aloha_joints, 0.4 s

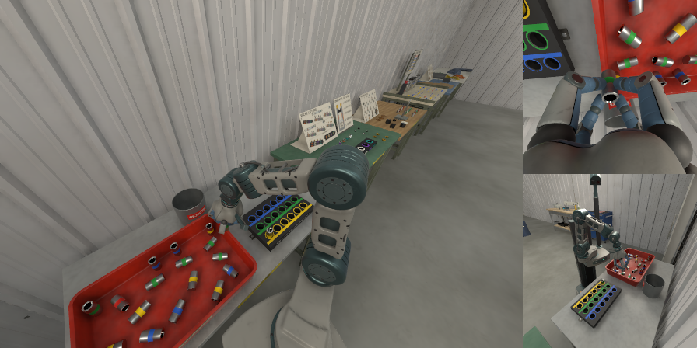R joints 51 -89 0 123 2 38 -25, 469 97 972, 26 17 -95, 44 86 28, 25, tips 0 -22 157, 22 0 157, 0 23 158, -22 0 157. Torso joints 576. Base. Camera 19 130 1560, 72 -31 -63, -39 -92 0
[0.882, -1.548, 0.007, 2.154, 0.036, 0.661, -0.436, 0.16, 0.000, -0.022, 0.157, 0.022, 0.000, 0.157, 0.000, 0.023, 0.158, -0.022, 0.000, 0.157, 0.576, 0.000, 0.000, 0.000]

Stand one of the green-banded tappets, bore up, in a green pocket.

[1.055, -1.405, 0.026, 2.247, -0.073, 0.573, -0.668, 0.06, 0.000, -0.008, 0.150, 0.002, 0.000, 0.147, 0.000, 0.000, 0.146, -0.002, 0.000, 0.147, 0.576, 0.000, 0.000, 0.000]
